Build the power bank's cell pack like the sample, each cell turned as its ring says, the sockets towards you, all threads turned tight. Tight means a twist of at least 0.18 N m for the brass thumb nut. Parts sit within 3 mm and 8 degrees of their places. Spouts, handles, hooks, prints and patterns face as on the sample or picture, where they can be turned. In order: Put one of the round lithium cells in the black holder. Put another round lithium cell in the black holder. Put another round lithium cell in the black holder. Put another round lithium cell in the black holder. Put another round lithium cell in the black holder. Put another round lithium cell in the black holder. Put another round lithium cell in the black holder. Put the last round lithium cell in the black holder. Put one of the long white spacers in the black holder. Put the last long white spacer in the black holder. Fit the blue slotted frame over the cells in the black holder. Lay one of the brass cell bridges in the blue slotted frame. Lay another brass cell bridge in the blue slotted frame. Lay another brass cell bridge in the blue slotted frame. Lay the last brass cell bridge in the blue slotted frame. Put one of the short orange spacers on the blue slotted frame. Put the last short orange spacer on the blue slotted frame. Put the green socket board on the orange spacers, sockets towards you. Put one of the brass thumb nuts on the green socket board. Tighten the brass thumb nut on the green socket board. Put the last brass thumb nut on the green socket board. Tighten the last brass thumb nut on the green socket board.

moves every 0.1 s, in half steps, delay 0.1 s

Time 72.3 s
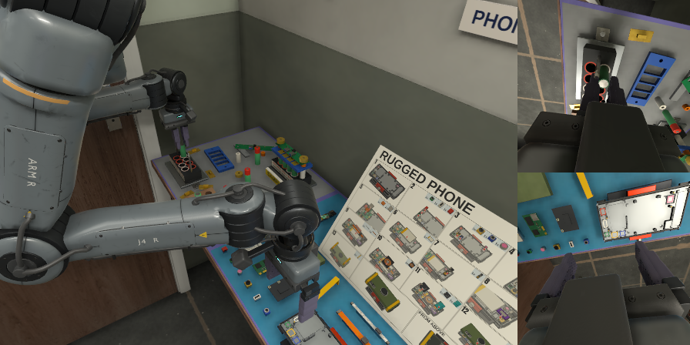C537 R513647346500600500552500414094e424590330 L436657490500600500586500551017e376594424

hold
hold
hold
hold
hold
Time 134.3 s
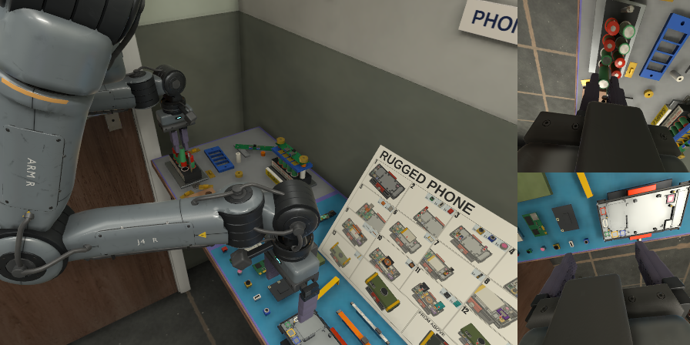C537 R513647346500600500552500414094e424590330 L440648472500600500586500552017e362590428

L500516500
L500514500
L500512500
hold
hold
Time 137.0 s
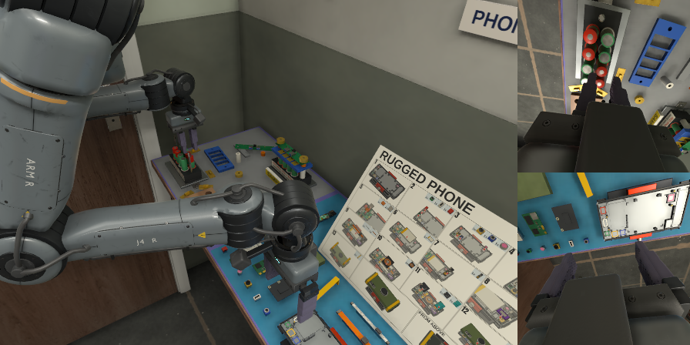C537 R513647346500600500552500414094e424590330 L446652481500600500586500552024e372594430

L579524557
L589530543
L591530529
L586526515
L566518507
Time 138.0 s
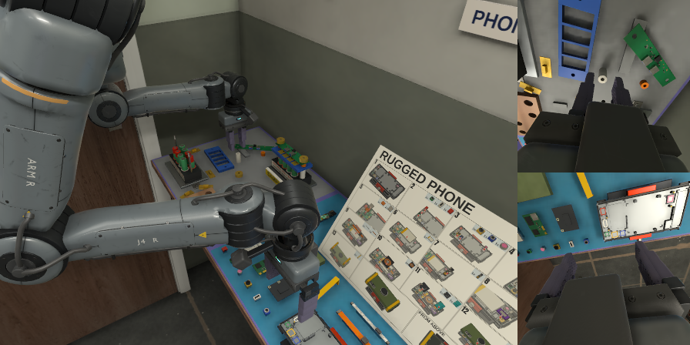C537 R513647346500600500552500414094e424590330 L480662497500600500586500552030e405598448

L500516500
L500532500
L500536500
L500532500
L500520500
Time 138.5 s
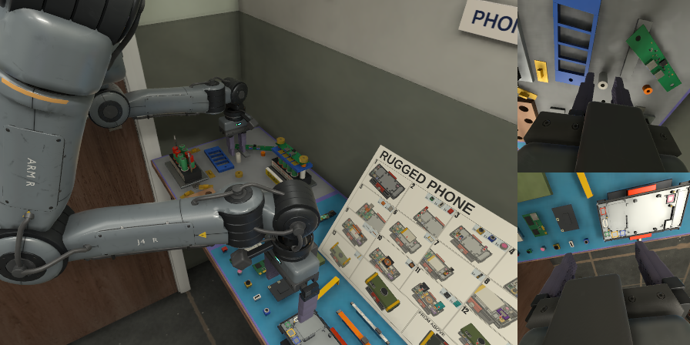C537 R513647346500600500552500414094e424590330 L480668497500600500586500552030e406598448

hold
hold
L499498498500500500482
L499500498
hold
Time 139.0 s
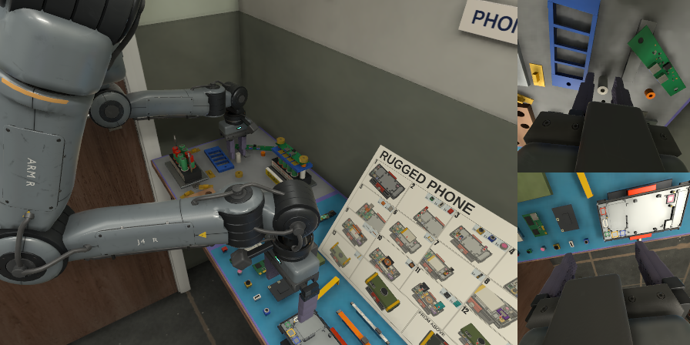C537 R513647346500600500552500414094e424590330 L480670497500600500586500552030e406598447

hold
hold
hold
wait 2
L500482500
L493464497
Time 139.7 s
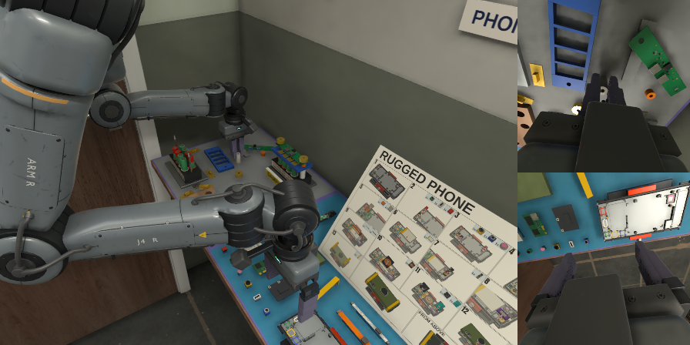C537 R513647346500600500552500414094e424590330 L480670497500600500586500552015e406598447

L470456485
L443452472
L421452465
L414452468
L409452479e423490457
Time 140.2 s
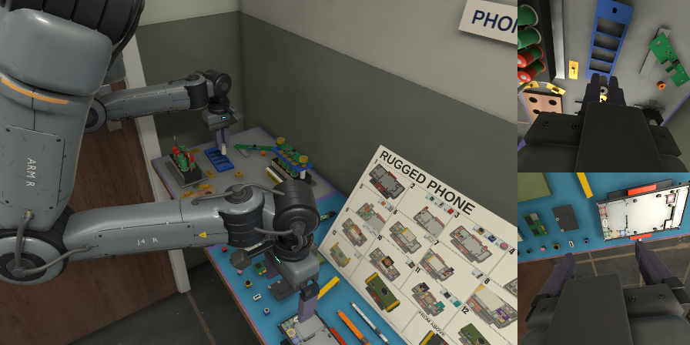C537 R513647346500600500552500414094e424590330 L466657490500600500586500552015e393598443

L407452490
L406454503
L408454516
L414456524
L423464530
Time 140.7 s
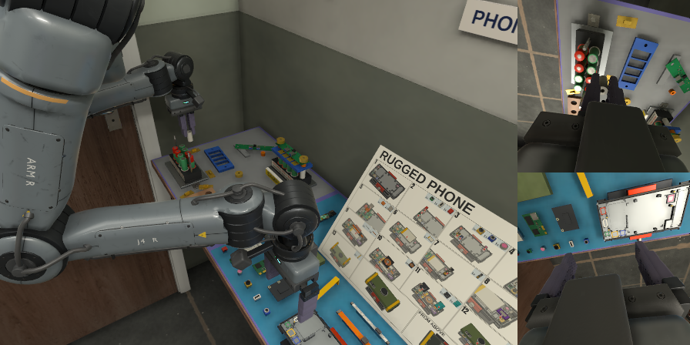C537 R513647346500600500552500414094e424590330 L441643491500600500586500552015e376595430

L441480527
L462494519
L484500512
hold
hold
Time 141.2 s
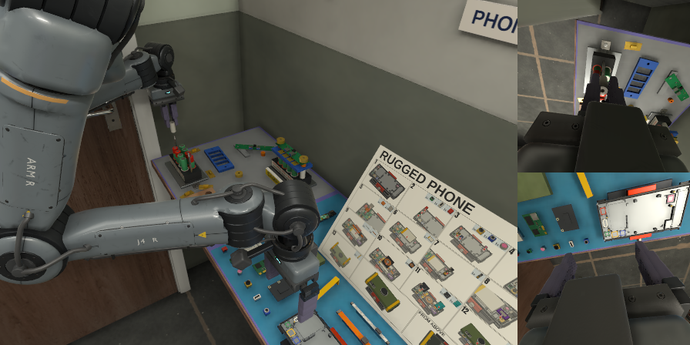C537 R513647346500600500552500414094e424590330 L429640496500600500586500552015e376593423

hold
L500508500
L500516500
L499516498
L499514498
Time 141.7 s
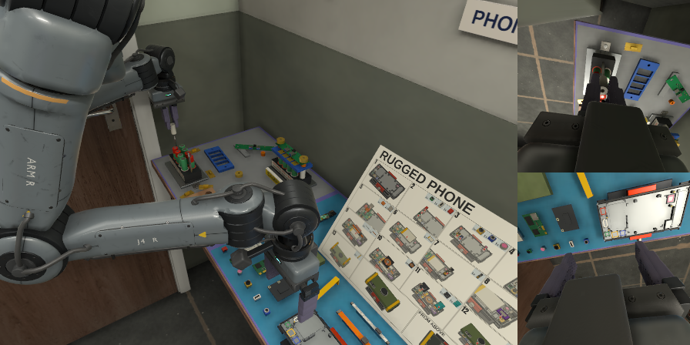C537 R513647346500600500552500414094e424590330 L429642496500600500586500552015e376593423

L500514500
L501510502
L500506500
hold
hold
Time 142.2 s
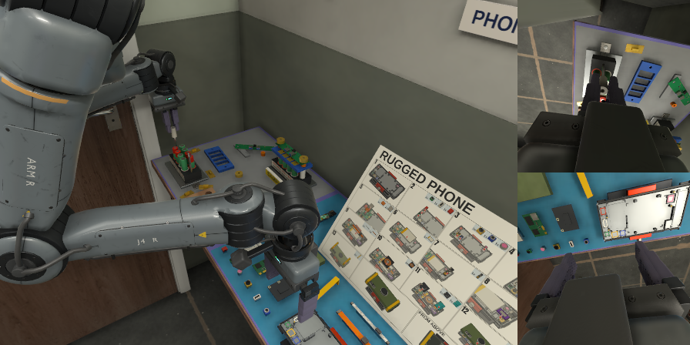C537 R513647346500600500552500414094e424590330 L429644496500600500586500552015e377593423

L500512500
L500526500
L500540500
L500546500
L500548500
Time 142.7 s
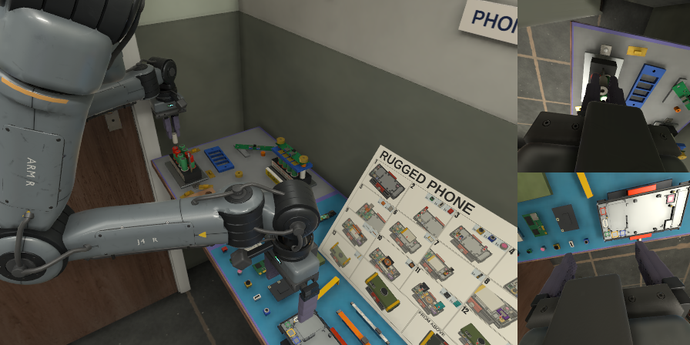C537 R513647346500600500552500414094e424590330 L429651496500600500586500552015e378593422

L500546500
L500534500
L500520500500500500507
L500510500
hold
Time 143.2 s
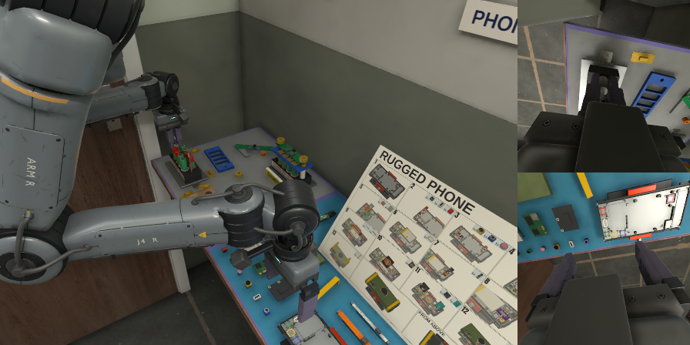C537 R513647346500600500552500414094e424590330 L429661496500600500586500552015e380594421

hold
hold
hold
L500484500
L500466497500500500508
L506444488
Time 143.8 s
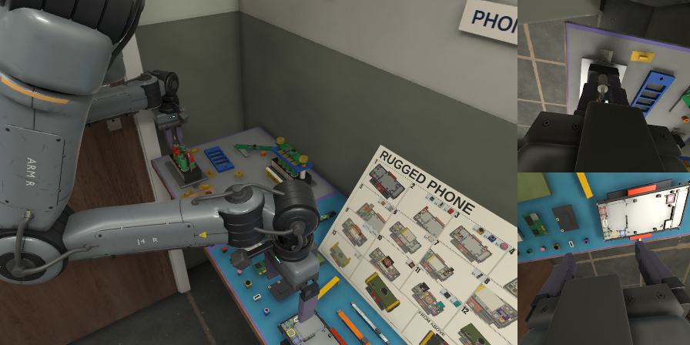C537 R513647346500600500552500414094e424590330 L430658496500600500586500552028e380594421

L516430474
L532434455
L548448439
L560466428
L565482425
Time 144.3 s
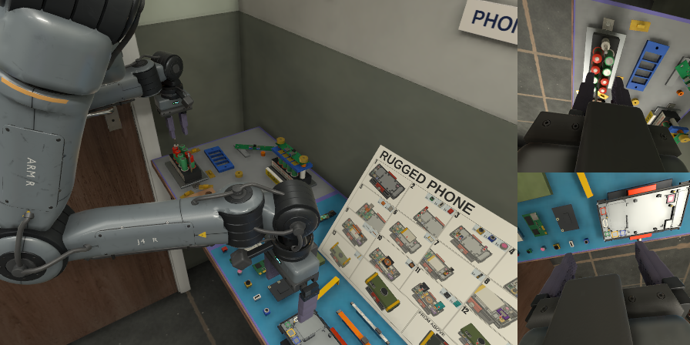C537 R513647346500600500552500414094e424590330 L438642484500600500586500552030e369592426

L568500427
L575514432
L581522438
L586524444
L586528452
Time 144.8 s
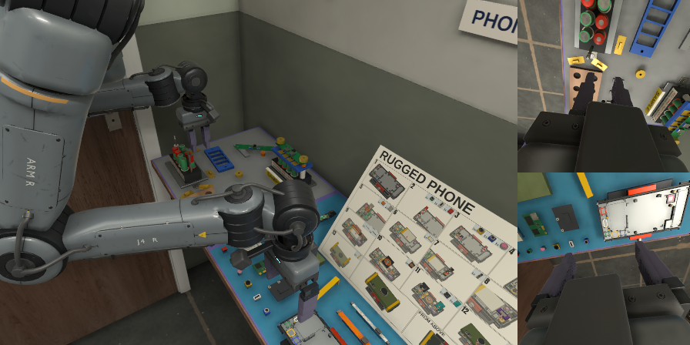C537 R513647346500600500552500414094e424590330 L458644465499600500586500552030e370594441

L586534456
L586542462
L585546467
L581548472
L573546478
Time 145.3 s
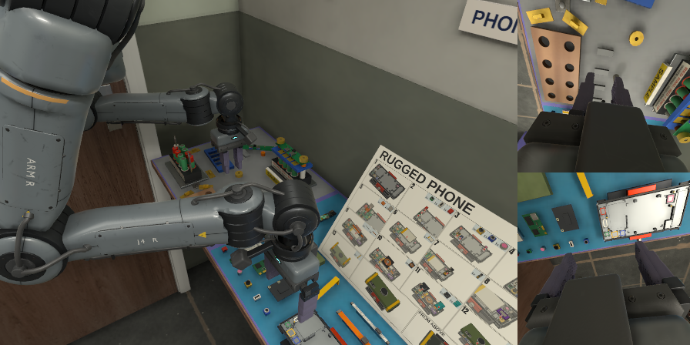C537 R513647346500600500552500414094e424590330 L482655455499600500586501552030e390598445

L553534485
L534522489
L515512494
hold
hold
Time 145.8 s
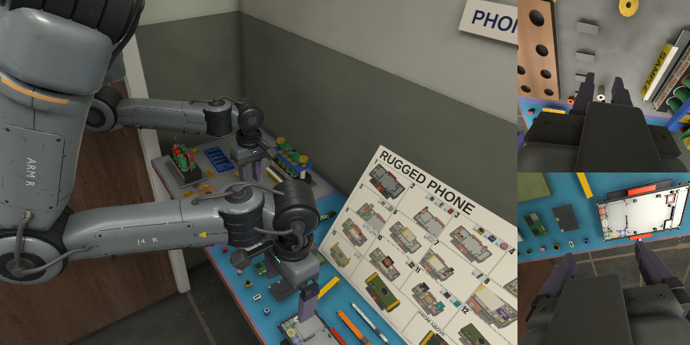C537 R513647346500600500552500414094e424590330 L492662451500600500586500552030e403598443

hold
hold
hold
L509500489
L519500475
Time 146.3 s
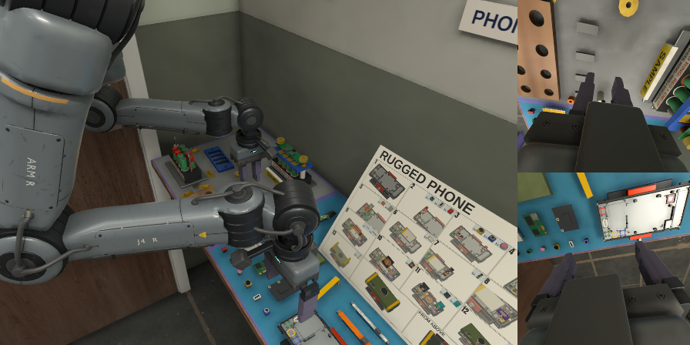C537 R513647346500600500552500414094e424590330 L492662451500600500586500552030e403598443

L530498456
L535500446
L533500452
L523500467
L511500485
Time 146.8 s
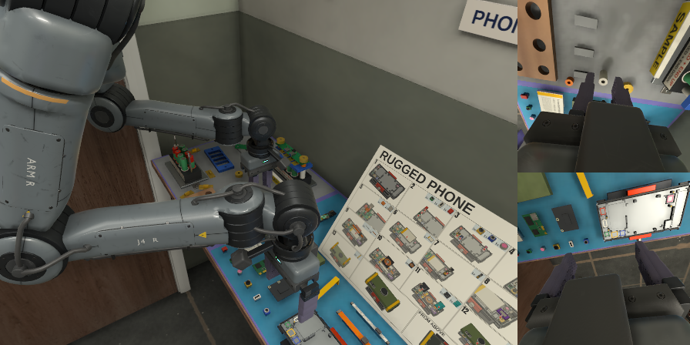C537 R513647346500600500552500414094e424590330 L501662439500600500586500552030e411597442

hold
hold
L502506496
L506516491
L506524491
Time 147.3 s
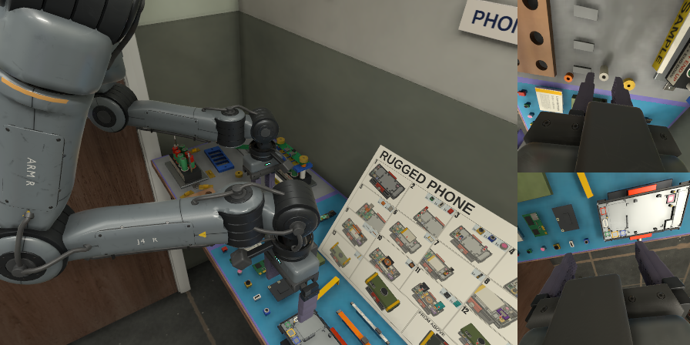C537 R513647346500600500552500414094e424590330 L502663437500600500586500552030e413597441

L505528494
L502526496
L502522499
L498512501
hold
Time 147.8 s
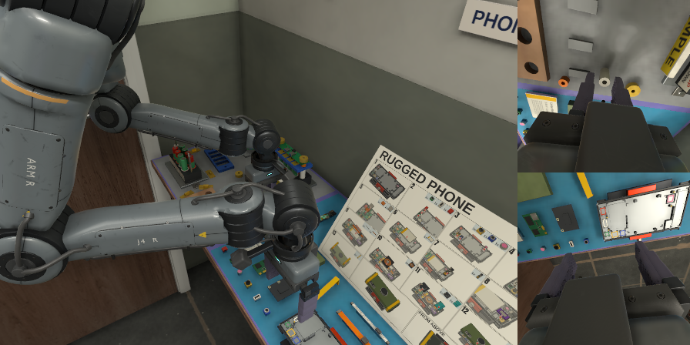C537 R513647346500600500552500414094e424590330 L503670436500600500586500552030e415596439

L500500500
L500500500500500500482
hold
L500500500
hold
hold
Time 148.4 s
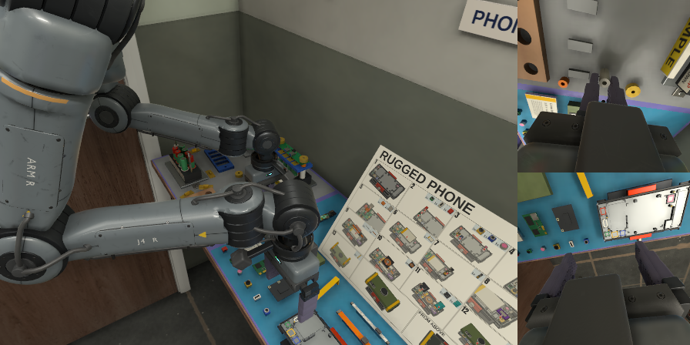C537 R513647346500600500552500414094e424590330 L502670436500600500586500552015e415596439

hold
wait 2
L498486504
L491470511
L473462534
L454460557
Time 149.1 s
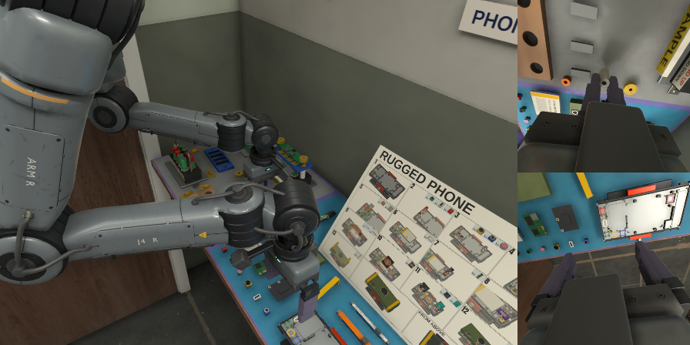C537 R513647346500600500552500414094e424590330 L501666438500600500586500552015e413596440

L441460566
L434458566
L429458562
L424458556e428500502
L420458547
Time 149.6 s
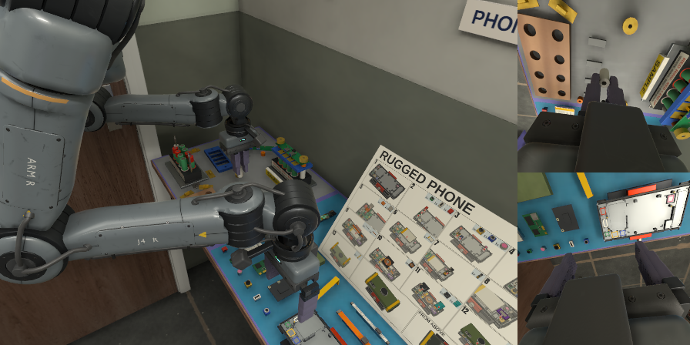C537 R513647346500600500552500414094e424590330 L483654456500600500586500552015e396598445

L416458540
L412458535
L411458531
L413464522
L417472514
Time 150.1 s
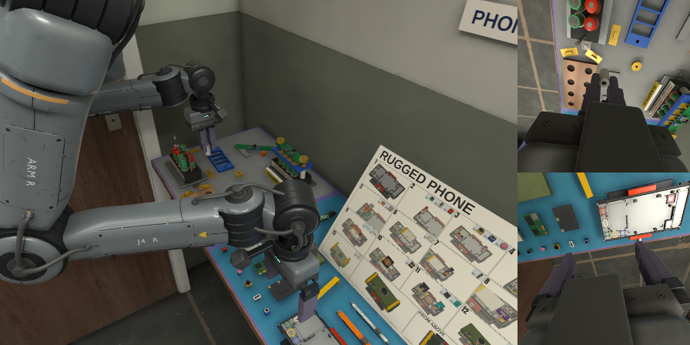C537 R513647346500600500552500414094e424590330 L459642466500600500586500552015e375596441

L436488506
L458500503
L481502501
hold
hold
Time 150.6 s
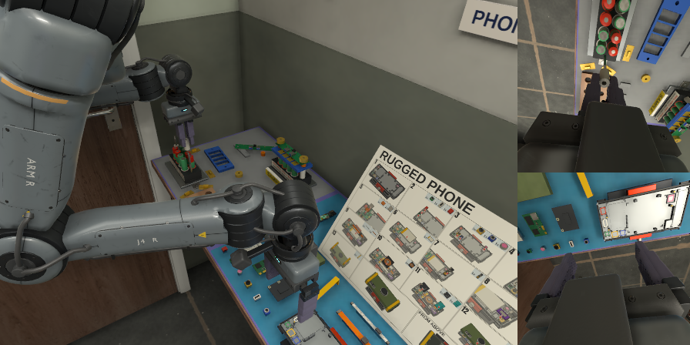C537 R513647346500600500552500414094e424590330 L447639467500600500586500552015e362591435

hold
hold
L500508500
L500516500
L500516500
L500514500
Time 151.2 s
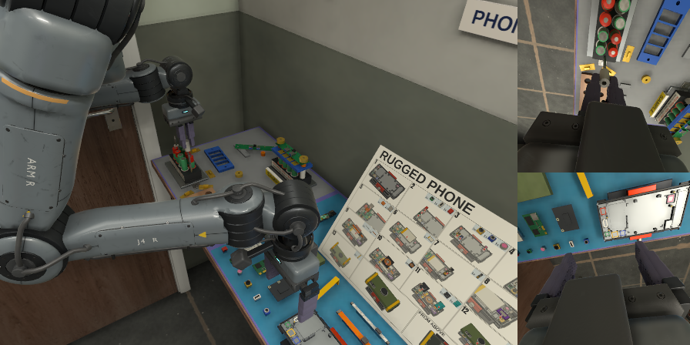C537 R513647346500600500552500414094e424590330 L447641467500600500586500552015e363591435

L500512500
L500512500
hold
hold
hold
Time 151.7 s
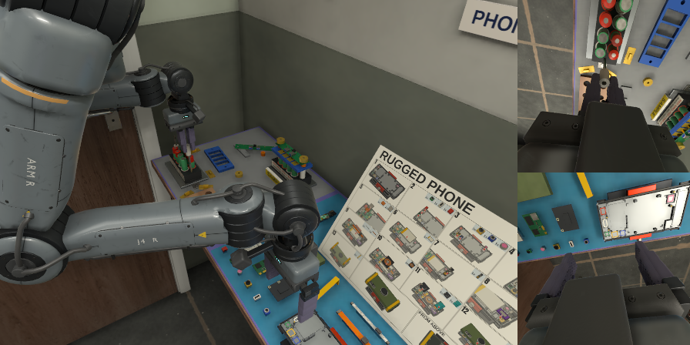C537 R513647346500600500552500414094e424590330 L447644467500600500586500552015e363591434

L500512500
L500526500
L500538500
L500548500
L500550500
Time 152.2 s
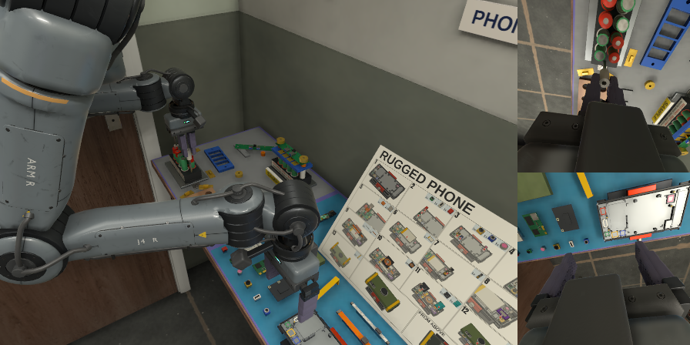C537 R513647346500600500552500414094e424590330 L447649467500600500586500552015e364591433

L500544500
L500532500
L500522500500500500507
L500512500
hold
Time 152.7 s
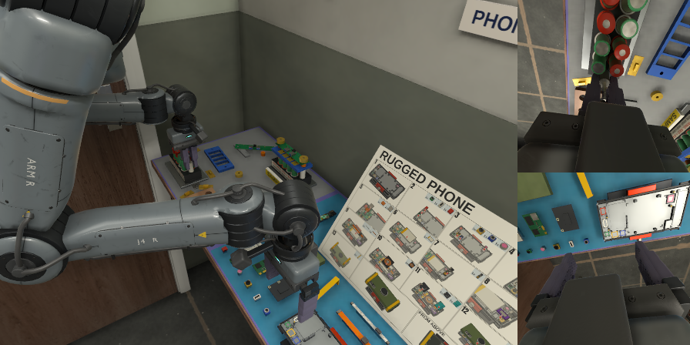C537 R513647346500600500552500414094e424590330 L447660467500600500586500552015e366592430

hold
hold
hold
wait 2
L500486500
L501470502502500499533
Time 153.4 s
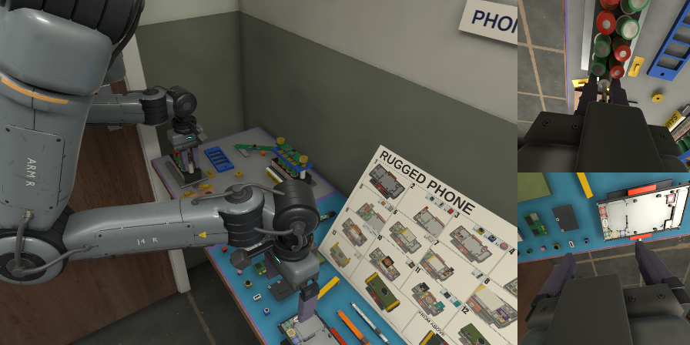C537 R513647346500600500552500414094e424590330 L447661467500600500586500552022e366592430

L504450509
L509438520500502500540
L523442540498504501540
L534458559498504501540
L538494568500504500529
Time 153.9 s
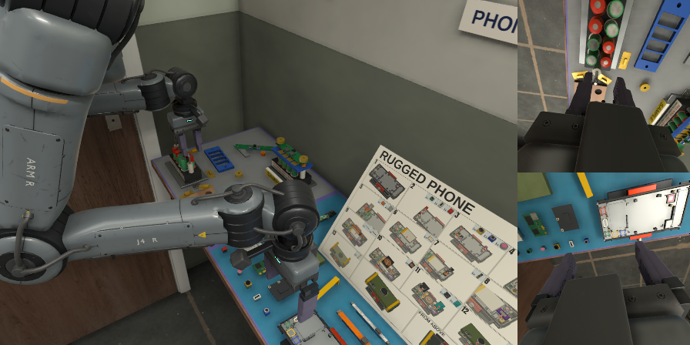C537 R513647346500600500552500414094e424590330 L449647472500600500586500551043e368593434

L538532568500504500500
L534556562
L532564556502504499500
L529562551
L524556544500502500500
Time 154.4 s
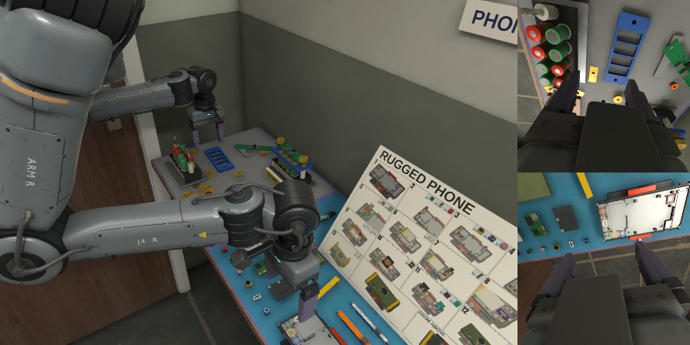C537 R513647346500600500552500414094e424590330 L459656490500600500588500547072e386598438

L519542533500502500500
L512526521
L504514509
hold
hold
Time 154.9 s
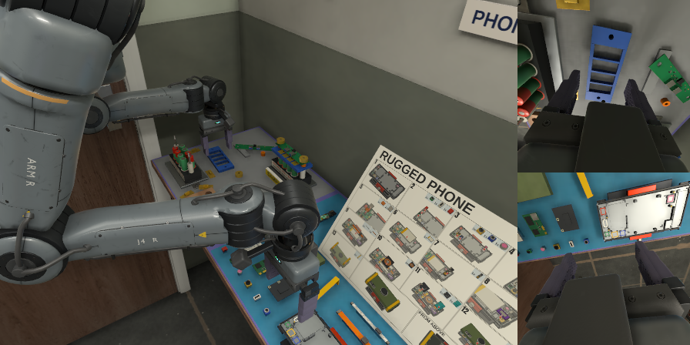C537 R513647346500600500552500414094e424590330 L464666498500600499589500546072e395598441

hold
L500510500
L500520500
L500528500
L500530500
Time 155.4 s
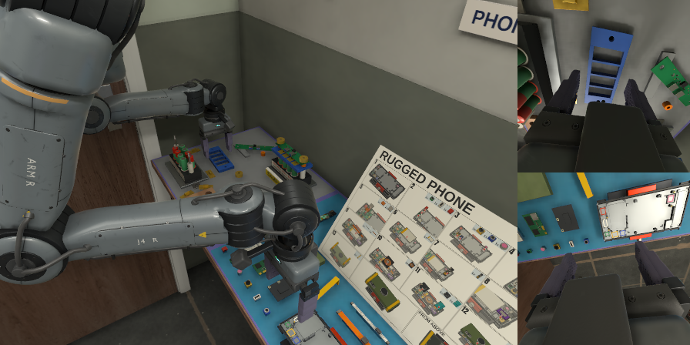C537 R513647346500600500552500414094e424590330 L464669498500600500589500546072e395598441

L500528500
L500522500
L500512500
hold
hold
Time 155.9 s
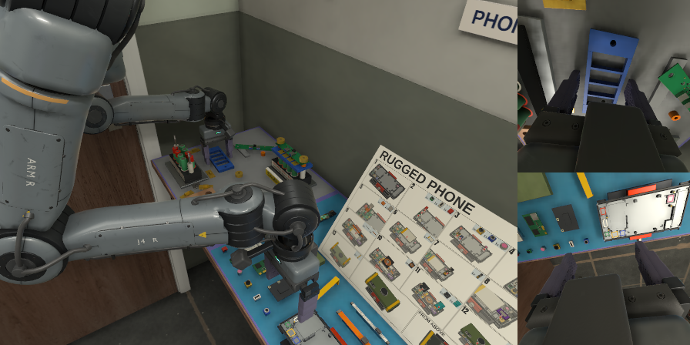C537 R513647346500600500552500414094e424590330 L464675498500600500589500546072e397598441

L500500500500500500477
hold
hold
hold
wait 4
L498484501
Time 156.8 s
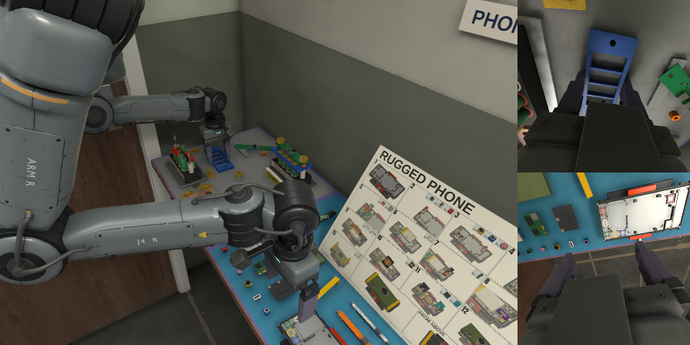C537 R513647346500600500552500414094e424590330 L464675498500600500589500546055e397598441

L496468498
L483450490
L470436482500498500500
L460426474500496500500
L454422469
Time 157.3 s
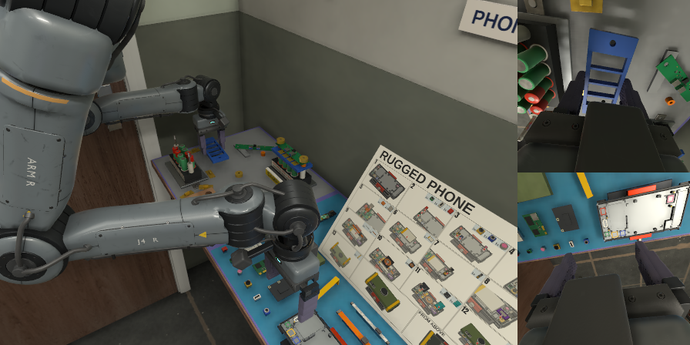C537 R513647346500600500552500414094e424590330 L459662495501600500588500547055e391598439

L450426467498496501500e445490470
L446434465e447486466
L441450461498496501500e443482462
L440470459500496500500e443478457
L451490469500496500500e459480463
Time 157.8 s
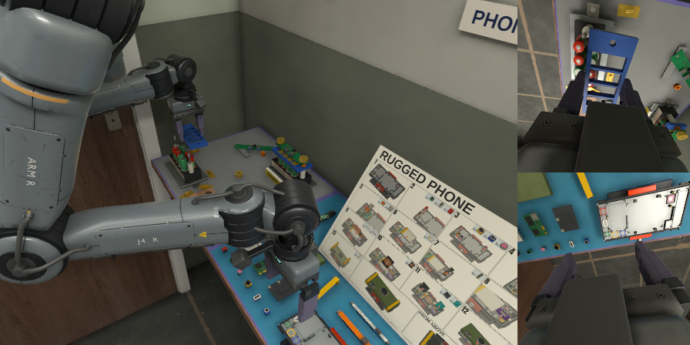C537 R513647346500600500552500414094e424590330 L444644485501600500587500550055e375594430

L469502480e477486475
L487504492e489494488
Le497500500
hold
hold
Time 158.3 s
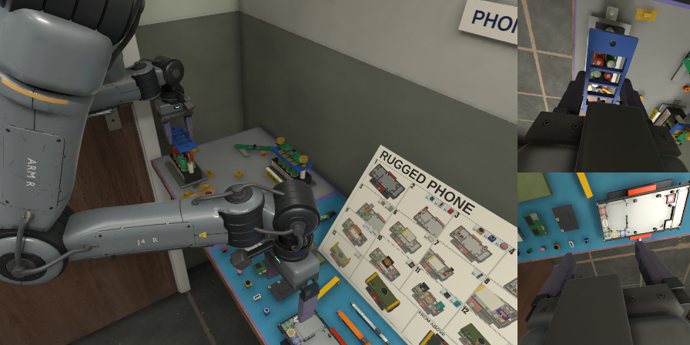C537 R513647346500600500552500414094e424590330 L438644482500600500586500551055e368591424

L500512500
L500522500501500502500
L500520500
L500516500
L500510500500498500500
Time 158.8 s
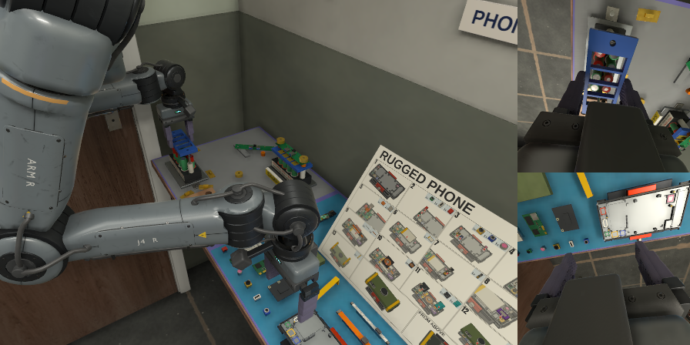C537 R513647346500600500552500414094e424590330 L438648482500600500586500551055e368592424

hold
L500500500
hold
L500502500
L500510500
L500518500
